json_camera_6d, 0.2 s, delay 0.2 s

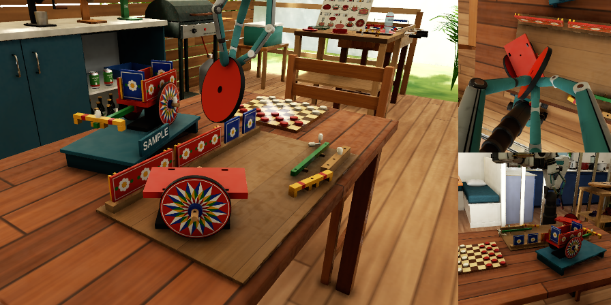R 3 -161 664, -28 94 20, 76 9 64, 2, tips 0 -11 198, 4 4 199, -4 4 199. Base. Camera 410, 2 -91 -41
{"arm": {"position": [0.003, -0.161, 0.664], "rotation": [-0.580, -0.333, 0.744, 0.764, 0.094, 0.638], "gripper": 0.002, "thumb": [0.000, -0.011, 0.198], "index": [0.004, 0.004, 0.199], "middle": [-0.004, 0.004, 0.199]}, "base": [0.000, 0.000, 0.000]}

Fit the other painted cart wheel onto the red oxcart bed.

{"arm": {"position": [-0.021, -0.148, 0.690], "rotation": [-0.943, -0.210, 0.259, 0.313, -0.289, 0.905], "gripper": 0.013, "thumb": [0.000, 0.004, 0.193], "index": [-0.016, -0.009, 0.189], "middle": [0.014, -0.009, 0.189]}, "base": [0.000, 0.000, 0.000]}
